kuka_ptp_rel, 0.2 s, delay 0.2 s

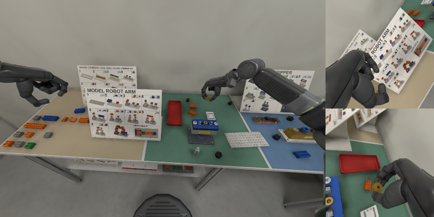R joints 77 52 -67 88 89 -65 -13, 546 -242 1074, 0 1 -100, 71 71 1, 17, tips 15 31 124, 24 63 125, 6 63 125, -10 43 56, -22 42 50. L joints 88 86 -57 114 103 -81 1, 368 362 1214, 0 0 -100, -86 51 0, 15, tips 17 -26 107, 17 -68 108, 6 -43 74, -10 -40 66, -22 -39 59. Torso joints 375. Base. Head 0 45. Camera 73 0 1469, 71 0 -71, 0 -100 0

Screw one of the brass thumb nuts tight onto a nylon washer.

R: PTP_REL {A1 0.01, A2 0.00, A3 -0.01, A4 0.06, A5 -0.03, A6 -0.01, A7 0.06}
R: GRIP(2.3)
L: PTP_REL {A1 -0.01, A2 0.06, A3 0.00, A4 0.00, A5 0.04, A6 0.03, A7 -0.05}
L: GRIP(15.6)
SET_base({forward -0.9, left -0.4, turn_left -0.46})
